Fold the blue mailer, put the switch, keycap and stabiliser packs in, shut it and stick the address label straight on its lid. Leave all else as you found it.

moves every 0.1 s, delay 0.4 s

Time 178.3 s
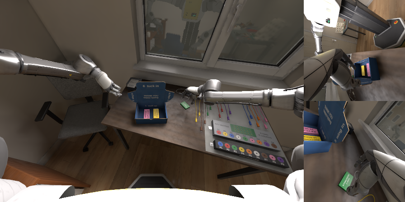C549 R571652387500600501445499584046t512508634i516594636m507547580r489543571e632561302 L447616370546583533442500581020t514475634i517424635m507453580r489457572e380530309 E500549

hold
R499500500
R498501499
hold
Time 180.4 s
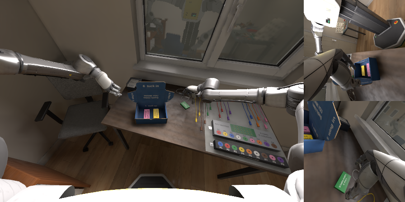C549 R572653390500600500448500586063t510497634i516605636m507547580r489543571e630562303 L447616370546583533442500581020t514475634i517424635m507453580r489457572e380530309 E500549

R500524499e491521502
R500521498e491518503
R500513498e493512503
R500505499e495506503
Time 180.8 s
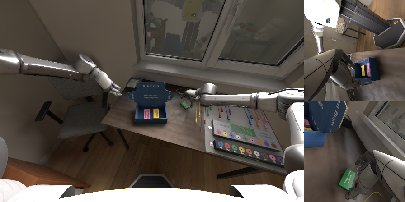C549 R572664390499600500449500586063t510497634i516605636m507547580r489543571e628568304 L447616370546583533442500581020t514475634i517424635m507453580r489457572e380530309 E500549

Re497502502
hold
hold
hold
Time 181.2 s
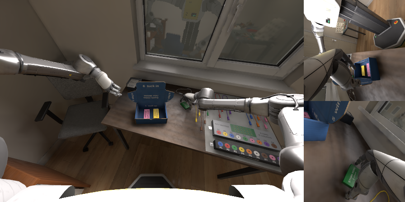C549 R572672390499600500449500586063t510497634i516605636m507547580r489543571e625575304 L447616370546583533442500581020t514475634i517424635m507453580r489457572e380530309 E500549

R500498498
R501498498
hold
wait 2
Rt501503500i500498500
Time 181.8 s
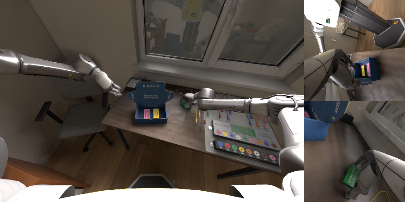C549 R572672390500600500449500586063t510497634i516605636m507547580r489543571e626576304 L447616370546583533442500581020t514475634i517424635m507453580r489457572e380530309 E500549

Rt501505500i500496500
Rt501505500
Rt501505500i500497500
Rt501505500i500497500
Rt501505500i500497500
Rt501505500i500497499
Rt501505500i500497499
Rt501505500i500496500
Rt501504500i500493500
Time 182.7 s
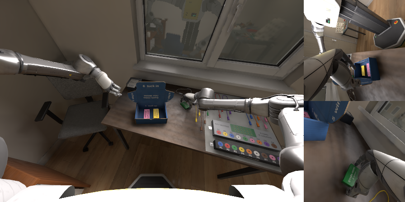C549 R572672390500600500449500586053t511504634i516600636m507547580r489543571e626575304 L447616370546583533442500581020t514475634i517424635m507453580r489457572e380530309 E500549

Rt501504500
Rt500503500i500496500
Rt500508500i500493501m500500498r500500498
Rt501513499i501489500m500500496r500500497
Rt501512499r500500497
Rt500512500m500500497r500500497
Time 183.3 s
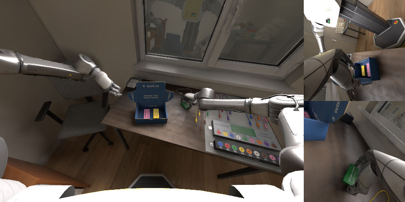C549 R572672390500600500449500586043t512511634i516594635m507547580r489543571e626575304 L447616370546583533442500581020t514475634i517424635m507453580r489457572e380530309 E500549

Rt500511500i500489500m500500497r500500497
Rt500511500m500500497r500500497
Rt500512499m500500497r500500497
R500492499t500511499m500500497r500501497
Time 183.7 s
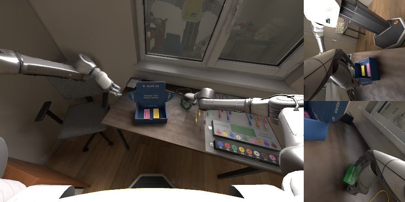C549 R572672390500600500449500586042t512512634i517593635m507547576r489543568e626575304 L447616370546583533442500581020t514475634i517424635m507453580r489457572e380530309 E500549

R500475499t500511499m500500497r500501497
R499461497t500511499m500500497
R498456492500498500500t500511499m500501497r500501498
R497462483500495500500t500511499e511466497
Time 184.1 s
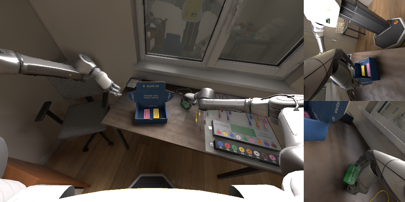C549 R572671389500600500449500586042t512512634i516593636m507547573r489543564e626575304 L447616370546583533442500581020t514475634i517424635m507453580r489457572e380530309 E500549

R495469472500490500500t500511499r500501499
R493477461499486500500t500511499r500502499
R490482455499483500500t500511499
R484486456499482500500t500511499
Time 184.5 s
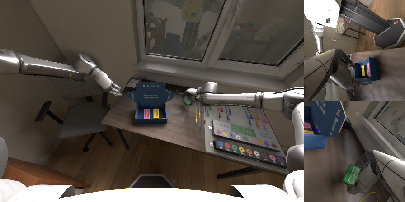C549 R572658388500600500448500586042t512512634i516593636m507548569r489545562e630566302 L447616370546583533442500581020t514475634i517424635m507453580r489457572e380530309 E500549

R476489464499481500500t500511499
R466492476499481500500t500511499
R455496487499481500500t500511499
R448499495499481500500t500511499
